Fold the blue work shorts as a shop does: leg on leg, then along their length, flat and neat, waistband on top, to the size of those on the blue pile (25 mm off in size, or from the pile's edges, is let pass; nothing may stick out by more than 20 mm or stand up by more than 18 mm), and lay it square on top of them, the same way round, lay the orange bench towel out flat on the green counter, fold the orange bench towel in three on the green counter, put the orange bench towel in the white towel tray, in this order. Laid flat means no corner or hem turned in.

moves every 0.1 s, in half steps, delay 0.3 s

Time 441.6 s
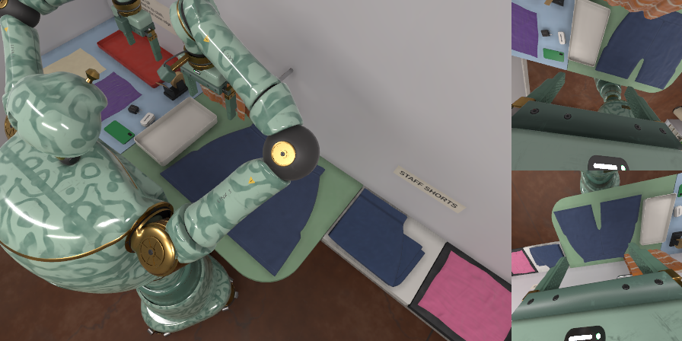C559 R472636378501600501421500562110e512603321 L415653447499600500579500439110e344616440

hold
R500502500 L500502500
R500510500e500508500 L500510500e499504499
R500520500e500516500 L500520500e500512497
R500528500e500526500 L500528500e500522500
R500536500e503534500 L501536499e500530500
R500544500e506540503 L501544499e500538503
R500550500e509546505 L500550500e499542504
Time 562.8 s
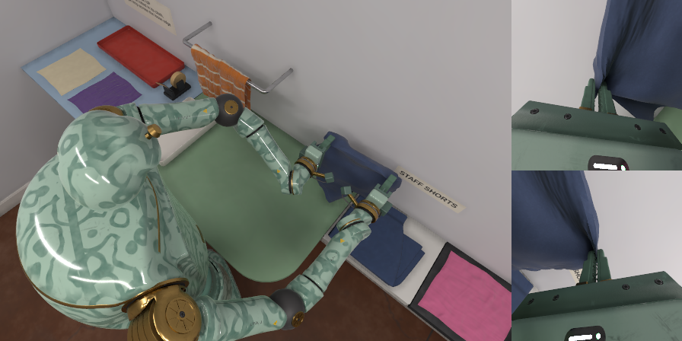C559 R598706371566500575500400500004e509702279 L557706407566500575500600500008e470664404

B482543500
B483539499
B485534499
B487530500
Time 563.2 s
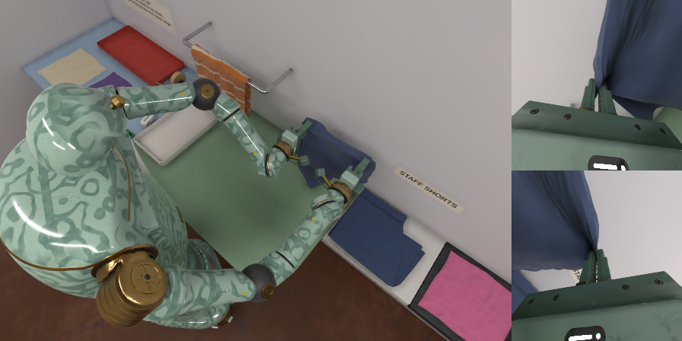C559 R581706385567500575500400500004e492702293 L540706421566500575500600500008e454664418

B489525500
B491520500
B494514500
B497508500
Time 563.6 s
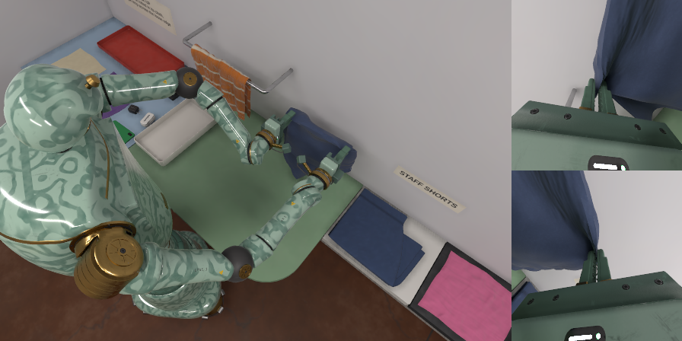C559 R569706395567500574500400500004e481702303 L528706431566500575500600500008e443664427

hold
hold
hold
hold
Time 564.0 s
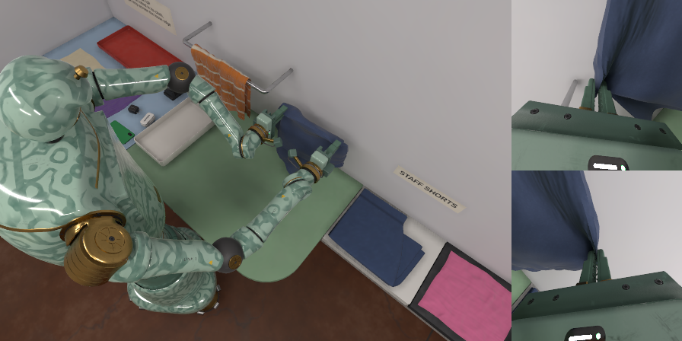C559 R565706399567500574500400500004e478702306 L524706435566500575500600500008e440664430

hold
hold
hold
L499498499500500500500
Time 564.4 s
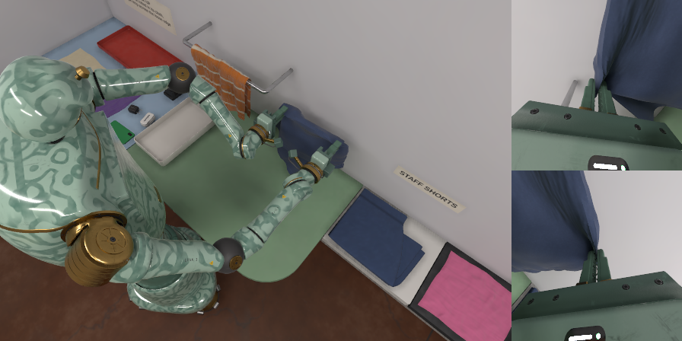C559 R565706399567500574500400500004e478702306 L524706435566500575500600500008e440664430

hold
hold
hold
hold
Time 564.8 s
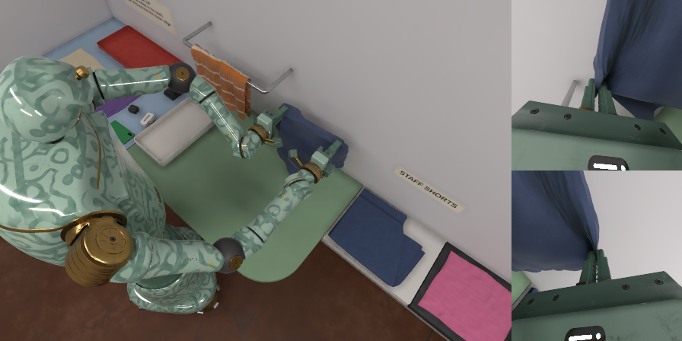C559 R565706399567500574500400500004e478702306 L524706435566501575499600499008e440664430

hold
hold
R497506500500498500500 L497506500
R496516502 L496516502e496522502
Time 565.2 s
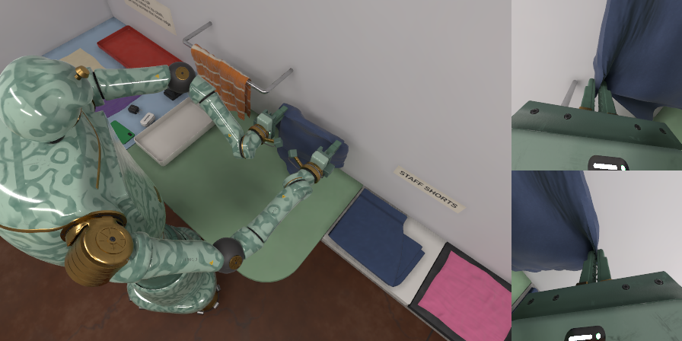C559 R565706399567500574500400500004e478702306 L524706435566501575499600499008e440664430

R494526503501496499500 L494526503e492534503
R490534505501494499500 L490532505
R489538506500492500500 L486538506501498499500
R486542506500490500500e518480498 L482540505
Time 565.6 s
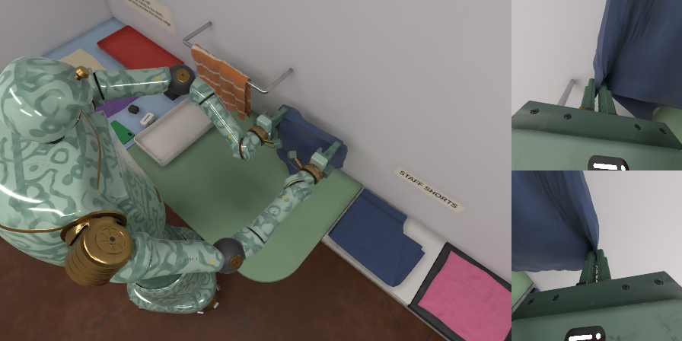C559 R564709399565500576500400500004e478702306 L524709435566501575499600499008e439668431

R482540505500490500500e517480496 L478538504
R476534505499490501500 L473534508500500500500
R466530504496490502500 L465530506499500501500
R459528503496490502500 L459526501496500502500
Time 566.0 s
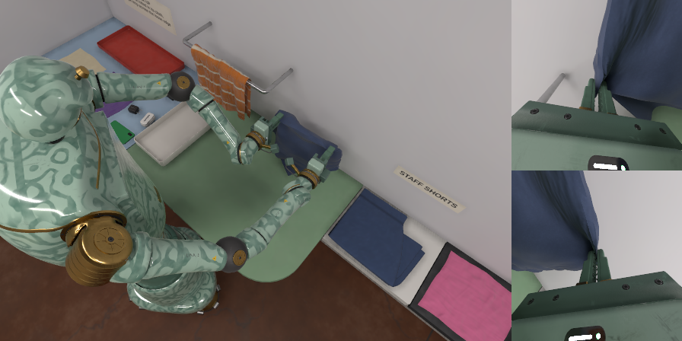C559 R562718401560500580500400500004e481699305 L520718436566501575499600500008e437674430

R452526499497490503500 L453524498
R450524495497490503500 L452524497499500501500e484514521
R453526492496490502500 L454524494499500501500
R456528492496490502500 L459526492497498503500
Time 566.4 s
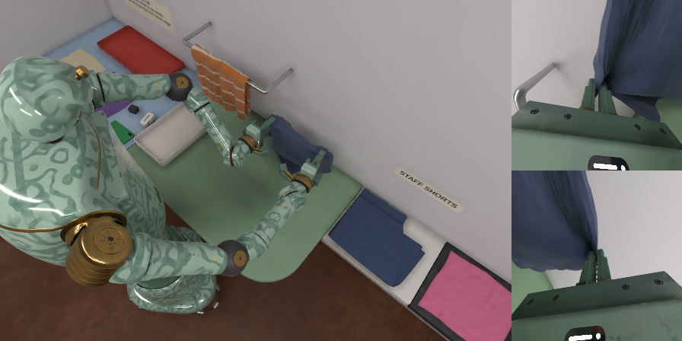C559 R553725402554503584502400503004e480701302 L512725437566504575498600497008e434678435

R458528489494490503500 L461528489496498504500
R461528486492492503500 L463528488493500505500
R461528483492494503500 L462528485493500505500
R462528482493494505500 L462528482495500506500e489518503
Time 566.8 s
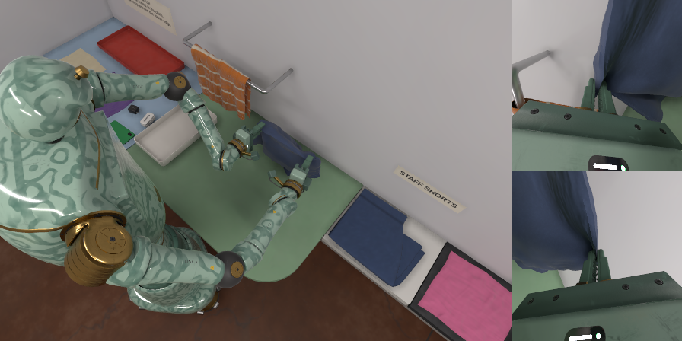C559 R544731400548507588503400506004e478703295 L503731436565508575495600494008e430681438

R467526483493494505500 L467526480495500506500e492516500
R472524483493496502500 L472522483494500503500e490516499
R478516485494496503500 L480516487496500502500
R485510489 L485512489497500503500
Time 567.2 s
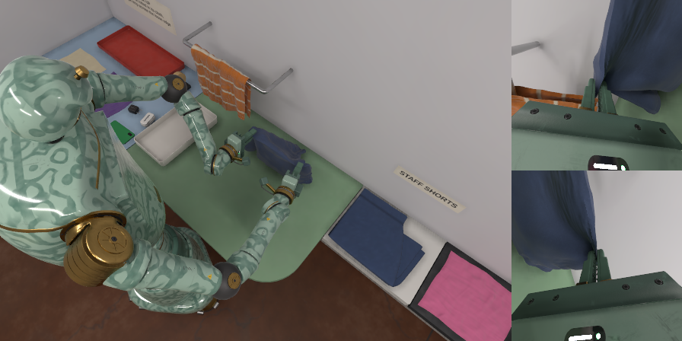C559 R536738396544514589506401512004e476706289 L495738432565515574490599489008e427685440

R493504493 L493506493
R497502497
hold
hold
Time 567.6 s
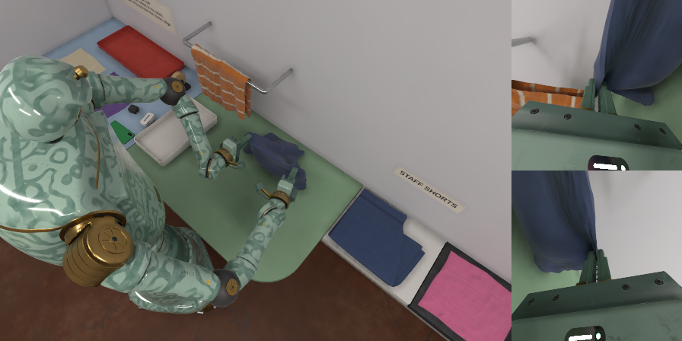C559 R533740394542517589507401515004e475706286 L492740429565518574488598487008e426687440

R500498500499500499500
hold
hold
hold
hold
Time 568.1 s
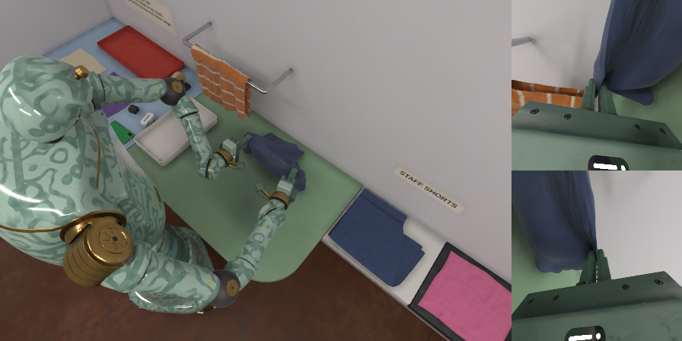C559 R533741394542517589507401516004e475706286 L492740429565518574488598487008e426687440

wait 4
Re511490497
hold
Re517482499
Re521476500
Re524474500
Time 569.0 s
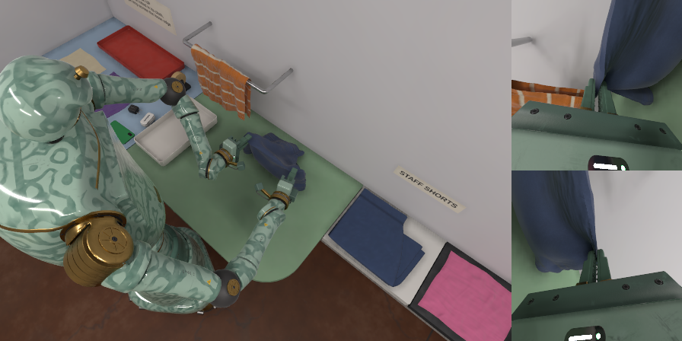C559 R533741394542517589507401516004e477705285 L492741429565518574488598487008e426688440

R499500499499500501500e524472503
Re526466504
R499500499e526466507
R494502492499500501500e515478498 L493502493499500501500
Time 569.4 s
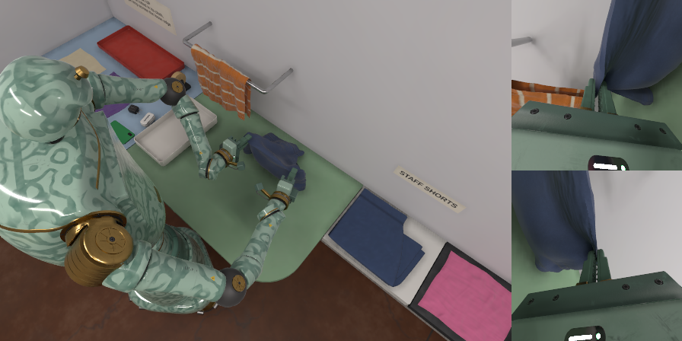C559 R533741394542517589507402516004e481699286 L492740429565518574488598487008e426688440

R488504486497500503500e504492484 L487506485497500503500
R478510477494500503500 L478510474494500503500
R469516466490500505500 L470514467493500505500
R463520458487500505500 L466518461492500506500
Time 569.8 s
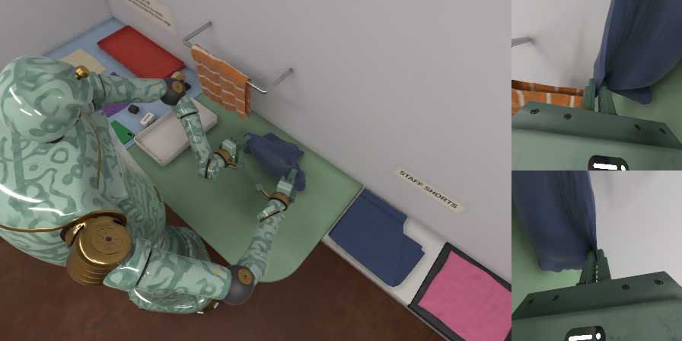C559 R532741392541519589508402517004e485694285 L490741428565519574487598486008e426688440

R460522455487500505500 L461524457489500509500e490526488
R458526454486500506500e507476463 L458526454488500510500e490524488
R458528454483500509500 L460528452486500512500e487526488
R458532454479502511500 L460532452484500515500e485526487
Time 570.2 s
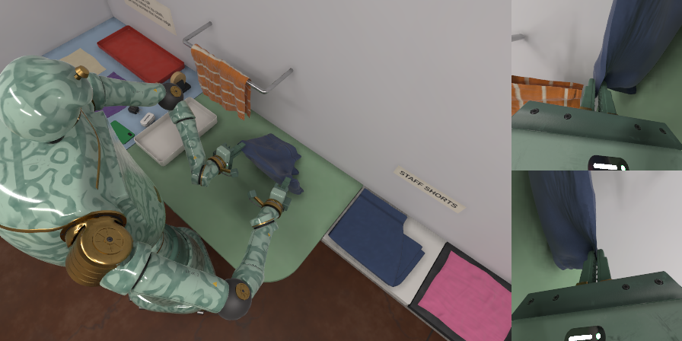C559 R524746384541527587511404525004e483694275 L483746420563528572482596479008e423694438

R458534454476502511500 L460532452482500516500e487522488
R460536452476502511500 L458534454481500515500e490520488
R460538452478502512500 L460536452481500515500e491520486
R458538454478504512500e517468502 L461538454480500517500e491518486
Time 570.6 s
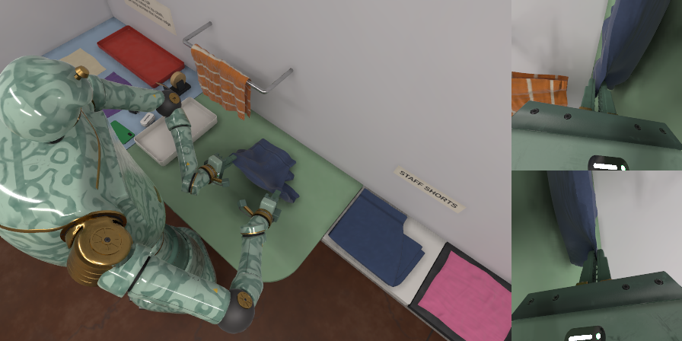C559 R515752374539542581518409538004e486686270 L474752409560543568472590468008e420699435

R460536455476504511500e519464509 L460536455480500517500e492514488
R461534457475504513490 L460534455480500519500
R460536455474504514500 L460534455480500519500
R460536455474504514500 L461534454478500518500
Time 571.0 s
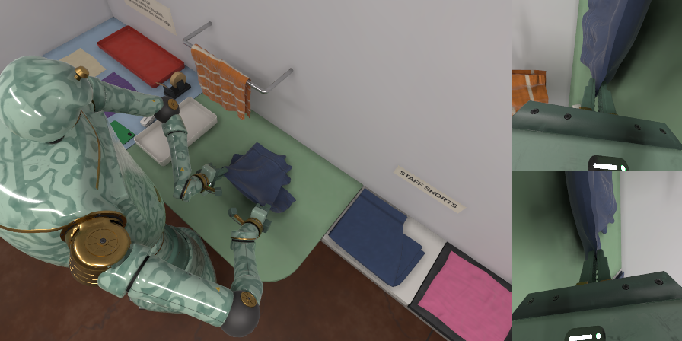C559 R506761363537559572527419552004e489680269 L465761399553559561462581456008e418703432

R461534457475504515500 L462534455477500520500
R461534457475504515500 L461536457477500520500e500502494
R463534458474504514500 L463534458478500518500e501502496
R464530462475502513500 L467530462480500517500
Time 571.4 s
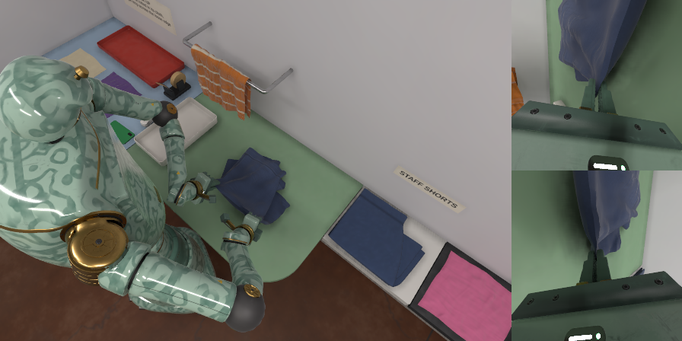C559 R498768353532575558536433565004e491675272 L457768389543575550451566444008e416706430

R469526466479502511500 L471526466481500515500
R478520474483502509500 L478520474486500512500
R484514482489502506500 L484514482490500508500
R491506492494502503500 L491506489493500505500
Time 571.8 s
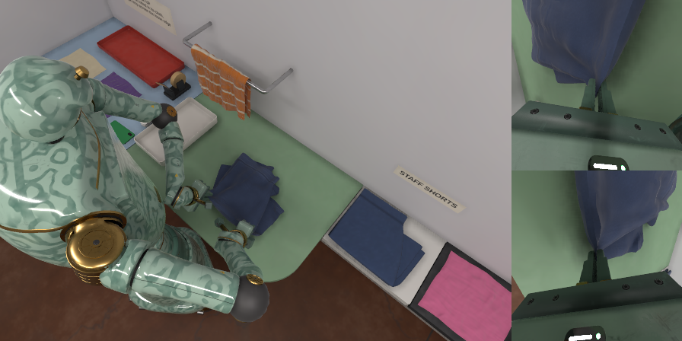C559 R490775345526586544543449574004e494673276 L450775381533586538443551435008e416707429

L496502496
hold
R500500500
hold
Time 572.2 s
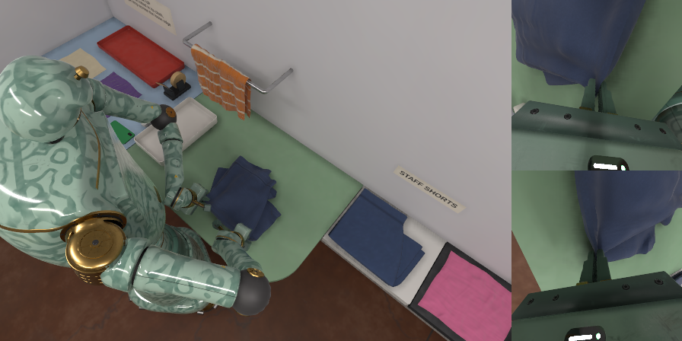C559 R488777343524589539546454576004e494673278 L447777378530589534442545433008e415708428

hold
hold
R500500500
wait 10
R500500500499500501531 L500500500499500501527
L500500500500500500500
R500498500500500500500
hold
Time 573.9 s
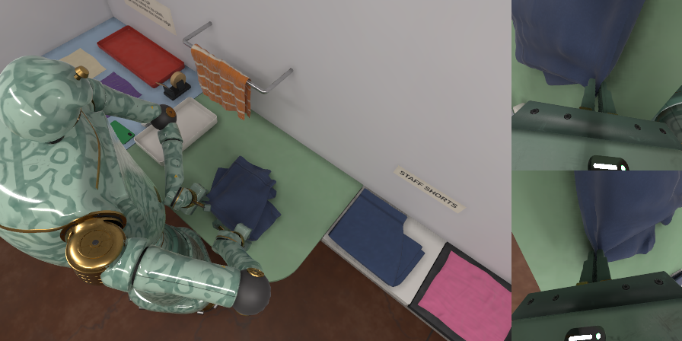C559 R489777343524589539546455576014e494672279 L447777378530589534441545433024e415707428

hold
hold
hold
Le484512499
Le459532498
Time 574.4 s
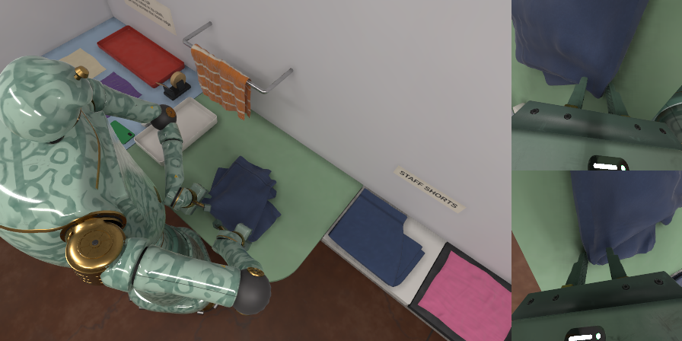C559 R489777343523589539546455576035e494672279 L447777379530589534442546433035e415708428

L499500501e440546494
L497500503e434546489
L497500503e435542482
Le437538478
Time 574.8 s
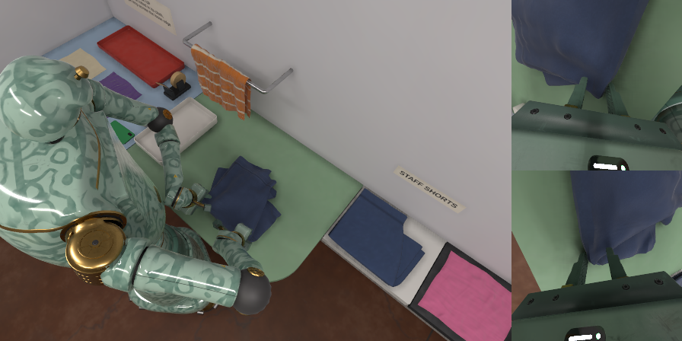C559 R489777343523589539546455576035e494672279 L447777378530589534441545433035e408713428

R497494497 L497494500e449528476
R493482493 L491484495
R487468488 L490470488
R485458484 L486458482
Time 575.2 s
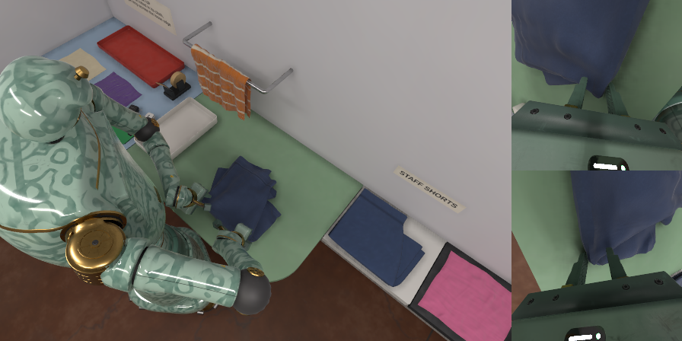C559 R488777343523589539546455576035e494672278 L447777378530589534441545432035e395721423

R492452490499508504500 L491450489499502501500
R501452501496520510500 L501450501494506503500e486506498
R511454515494528513500 L513454515490510505500
R520456526494530513500 L522458526488512508500
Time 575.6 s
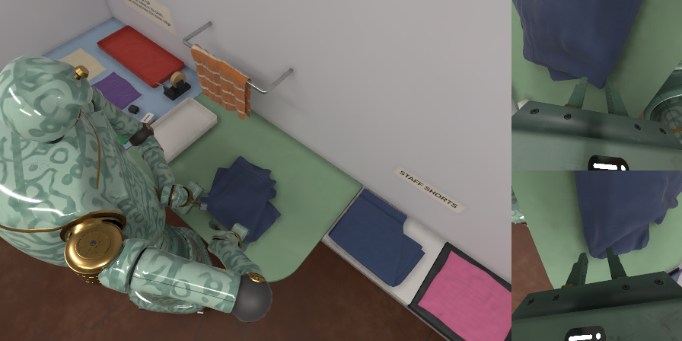C559 R486768340523589538548455575035e495666274 L445768376530590533441544433035e391723420

R526460534494532513500 L528460531488510508500e522480541
R530464535492532515500 L531462534489510506500e526474548
R530468535492532515500 L531466537489510506500
R527470536495532514500e503468541 L529470534486510506500
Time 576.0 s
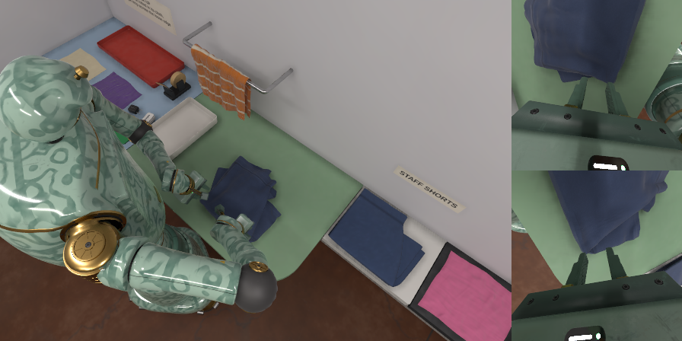C559 R490759345522593529568464564035e497656281 L449759380527594523434535434035e392721426

R524470533495534514500e501484523 L524470530487510505500
R520470529496534513500e501494511 L520470526490508505500
R515472528499534510500e500502508 L518472522493506505500
R515474528499534507500e500506508 L517474520496506504500
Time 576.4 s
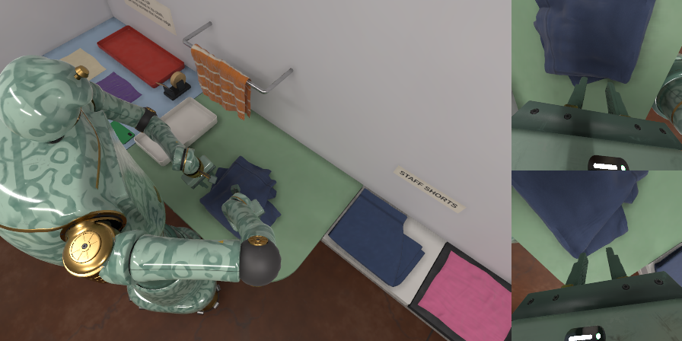C559 R497752353518596520585475546035e498649290 L456752388524596512427526437035e396716436

R514474529498534509500e500510508 L517474520496506504500
R511476529498534509500e501504514 L514476521493506505500
R510478528498534509500 L514476521493506505500
R508476529499534507500 L515476519494506503500
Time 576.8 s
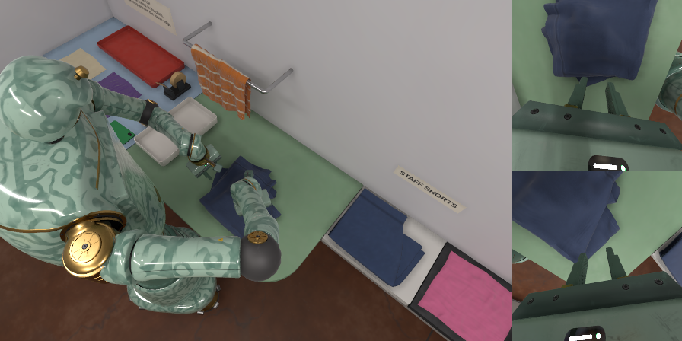C559 R500746359515598514596482522035e498650292 L459746393521598506423521439035e399712440

R508478529500534508500 L514478518494506503500
R507480528500534508500 L512480516493506505500
R507480528498534509500 L514482518495506506500
R507482528498536509500 L512482519496506504500
